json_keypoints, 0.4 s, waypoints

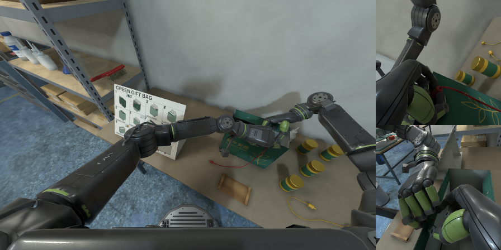R 386 -334 973, -62 33 -71, 48 88 0, 15, tips 15 26 125, 15 68 125, 7 43 74, -10 40 66, -21 39 60. L 367 -333 958, 15 -67 -73, 52 68 -52, 2, tips 22 -35 105, 18 -58 108, 6 -45 63, -10 -43 56, -22 -42 51. Base. Head 0 50. Camera 100 -4 1412, 64 0 -77, 0 -100 0
{"right": {"points": [459.7, -373.6, 1059.2, 377.5, -349.0, 973.5, 394.1, -318.4, 973.4], "thumb": [14.6, 25.8, 124.5], "index": [14.8, 68.0, 125.2], "middle": [6.7, 43.3, 73.9], "ring": [-9.9, 39.9, 65.8], "little": [-21.0, 38.6, 60.0]}, "left": {"points": [348.8, -253.3, 1045.1, 373.0, -326.0, 952.2, 361.6, -340.9, 963.5], "thumb": [21.5, -34.6, 105.1], "index": [18.2, -58.0, 108.4], "middle": [6.3, -45.0, 62.7], "ring": [-9.9, -42.7, 56.1], "little": [-21.7, -41.8, 51.4]}, "base": [0.0, 0.0, 0.000], "head": [-0.001, 0.871]}

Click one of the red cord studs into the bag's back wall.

{"right": {"points": [458.2, -372.6, 1058.6, 375.7, -348.1, 973.1, 392.2, -317.5, 973.1], "thumb": [15.0, 25.7, 124.3], "index": [14.8, 68.1, 125.6], "middle": [6.6, 43.2, 73.9], "ring": [-10.0, 40.4, 65.5], "little": [-21.0, 39.1, 59.8]}, "left": {"points": [351.6, -255.1, 1045.0, 375.5, -328.3, 952.4, 364.9, -342.2, 962.9], "thumb": [22.1, -44.8, 101.2], "index": [20.3, -47.0, 102.3], "middle": [6.3, -45.0, 62.6], "ring": [-10.0, -42.8, 55.8], "little": [-21.8, -41.7, 51.0]}, "base": [0.1, 0.0, 0.000], "head": [0.000, 0.871]}
